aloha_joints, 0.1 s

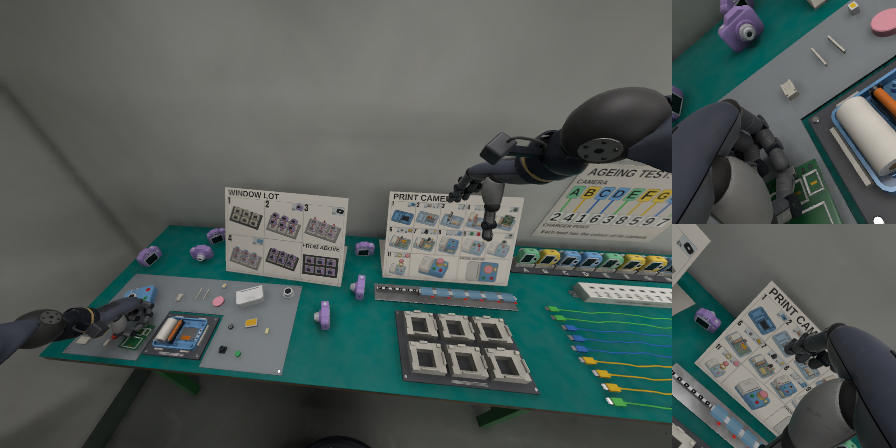R joints -4 119 20 126 94 -58 50, 451 -307 387, 0 0 -100, 100 0 0, 96, tips 15 -12 123, 21 106 124, 4 106 125, -13 107 122, -28 104 102. L joints 63 76 -100 76 129 -22 -43, 499 508 13, -2 -9 -100, -97 24 0, 0, tips 18 -35 106, 19 -54 108, 6 -44 70, -10 -40 62, -21 -39 56. Torso joints 741. Base. Camera 134 -9 657, 76 -8 -65, -11 -99 0
[1.106, 1.329, -1.750, 1.322, 2.250, -0.384, -0.746, 0.00, 0.018, -0.035, 0.106, 0.019, -0.054, 0.108, 0.006, -0.044, 0.070, -0.010, -0.040, 0.062, -0.021, -0.039, 0.056, -0.066, 2.075, 0.345, 2.199, 1.649, -1.011, 0.868, 1.00, 0.015, -0.012, 0.123, 0.021, 0.106, 0.124, 0.004, 0.106, 0.125, -0.013, 0.107, 0.122, -0.028, 0.104, 0.102, 0.741, 0.000, 0.000, 0.000]

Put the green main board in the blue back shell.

[1.123, 1.342, -1.755, 1.338, 2.225, -0.391, -0.722, 0.00, 0.018, -0.042, 0.103, 0.020, -0.049, 0.105, 0.006, -0.043, 0.067, -0.010, -0.040, 0.060, -0.021, -0.039, 0.055, -0.065, 2.074, 0.345, 2.200, 1.649, -1.012, 0.869, 1.00, 0.015, -0.012, 0.123, 0.021, 0.106, 0.124, 0.004, 0.106, 0.125, -0.013, 0.107, 0.122, -0.028, 0.104, 0.102, 0.741, 0.000, 0.000, 0.000]
